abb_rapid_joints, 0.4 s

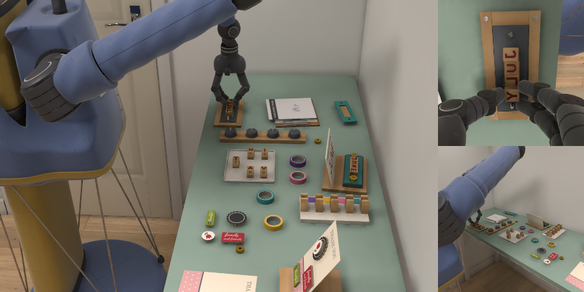R joints 117 -5 -107 110 -62 19 35, 528 249 48, 0 1 -100, -99 16 1, 16, tips 0 -20 177, 15 20 178, -15 19 178. Torso joints 525. Base. Camera 575 -1553 985, -5 84 -53, 100 3 -4
MoveAbsJ [117.1,-4.7,-106.7,110.3,-62.2,18.6,34.7], vmax, fine, tool0;
g_MoveTo 16.3;
Set_thumb [0.0,-19.6,176.8];
Set_index [15.2,19.6,178.3];
Set_middle [-15.2,18.8,178.1];
Set_torso [524.8];
Set_base [0.0,0.0,0.0];

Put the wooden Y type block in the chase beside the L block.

MoveAbsJ [116.8,-5.4,-107.1,109.2,-62.7,20.0,34.0], vmax, fine, tool0;
g_MoveTo 1.7;
Set_thumb [0.0,-15.8,175.6];
Set_index [15.2,15.8,176.9];
Set_middle [-15.2,15.9,177.2];
